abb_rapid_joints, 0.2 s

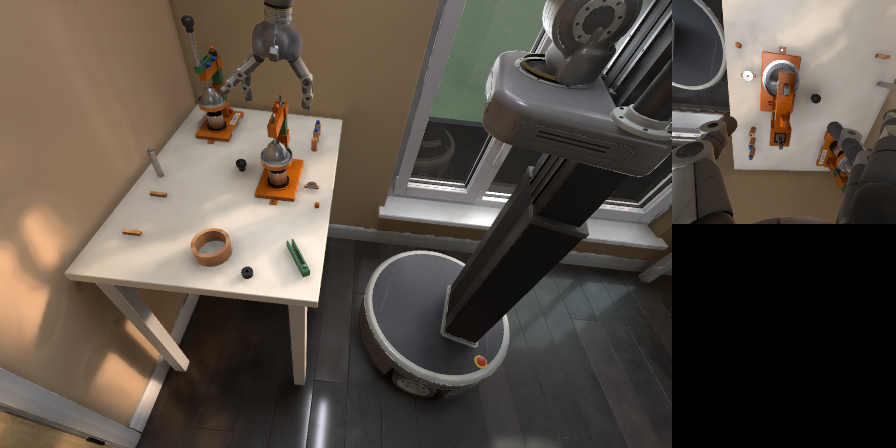R joints -6 40 0 97 -10 44 -27, 651 66 1030, 7 2 -100, 94 34 7, 125, tips 0 -77 176, 30 125 157, 0 72 178, -30 121 160. Torso joints 915. Base. Camera 254 767 1426, 18 -65 -74, -93 -35 8
MoveAbsJ [-5.9,40.4,0.0,97.3,-10.0,44.4,-26.6], vmax, fine, tool0;
g_MoveTo 125.4;
Set_thumb [0.0,-77.0,176.3];
Set_index [30.3,124.7,156.9];
Set_middle [0.0,71.6,178.5];
Set_ring [-30.3,121.1,160.2];
Set_torso [915.2];
Set_base [0.0,0.0,0.0];

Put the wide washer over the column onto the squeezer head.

MoveAbsJ [-4.4,38.2,1.8,99.4,-11.1,45.2,-31.8], vmax, fine, tool0;
g_MoveTo 109.8;
Set_thumb [0.0,-70.0,176.3];
Set_index [30.3,124.5,156.4];
Set_middle [0.0,60.6,178.5];
Set_ring [-30.3,125.0,156.5];
Set_base [-0.1,0.0,0.0];
